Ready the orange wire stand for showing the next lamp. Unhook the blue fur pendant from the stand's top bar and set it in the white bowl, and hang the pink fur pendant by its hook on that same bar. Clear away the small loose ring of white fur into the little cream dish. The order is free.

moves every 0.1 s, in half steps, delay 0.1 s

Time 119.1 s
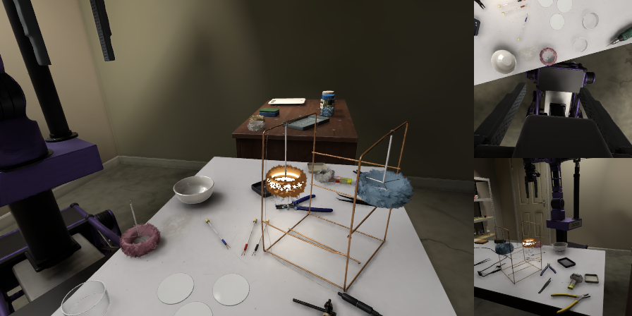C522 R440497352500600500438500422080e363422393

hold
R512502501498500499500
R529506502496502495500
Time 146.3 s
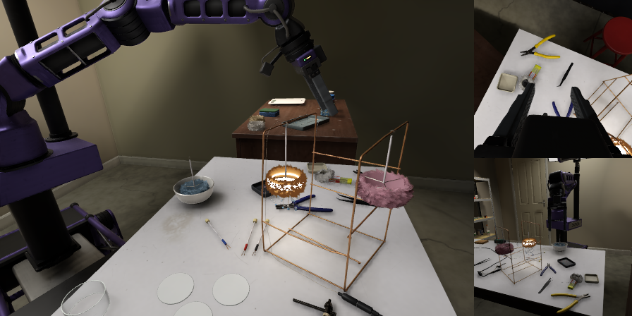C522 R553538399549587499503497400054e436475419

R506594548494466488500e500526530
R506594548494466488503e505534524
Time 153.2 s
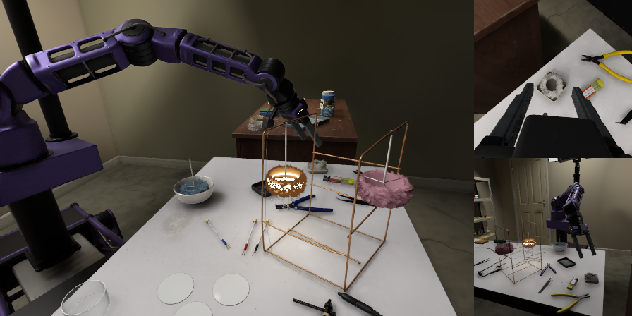C522 R553566432552582525543500410058e436488431

hold
hold
hold
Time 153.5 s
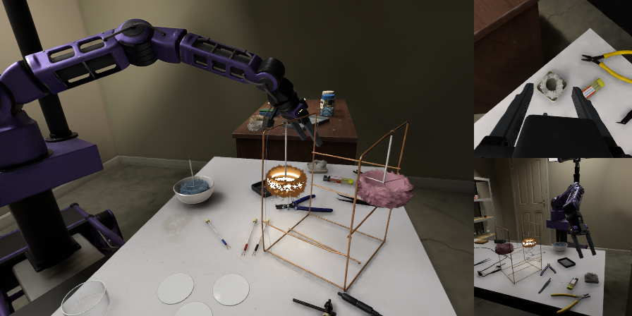C522 R553566432552582525543500410058e436488431

hold
hold
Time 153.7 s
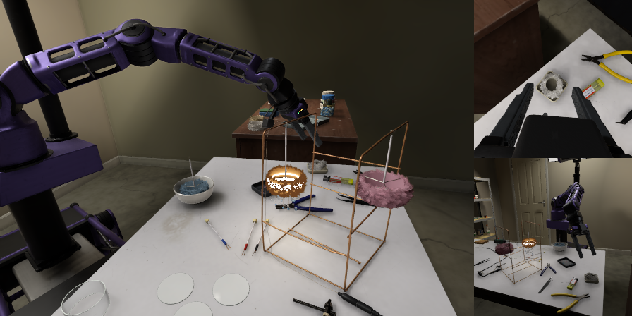C522 R553566432552582525543500410058e436488431

hold
hold
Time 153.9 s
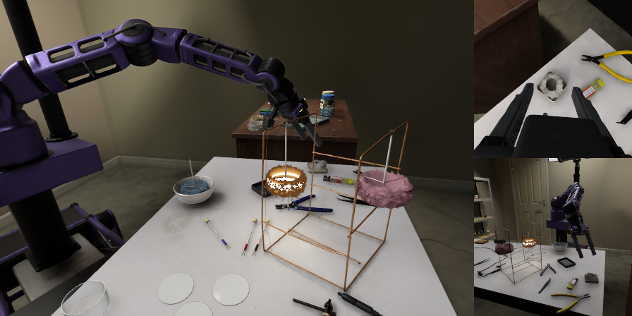C522 R553566432552582525543500410058e436488431

hold
hold
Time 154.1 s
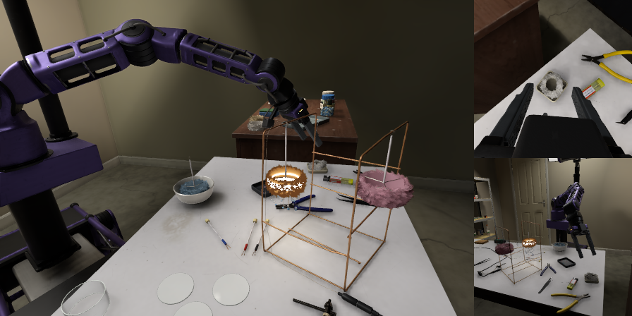C522 R553566432552582525543500410058e436488431

done
